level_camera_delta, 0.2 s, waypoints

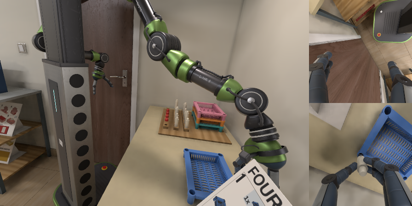R 302 325 319, -1 100 3, -46 -3 89, 12, tips 0 -14 145, 12 15 146, -12 15 146. L -384 272 1103, 21 96 20, -68 29 -67, 126, tips 0 75 145, 12 -74 147, -12 -74 147. Base. Camera 437, 2 31 95, 100 -8 0

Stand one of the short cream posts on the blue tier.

R500520500502500500488t500518492i500484494m500483493 B500500500
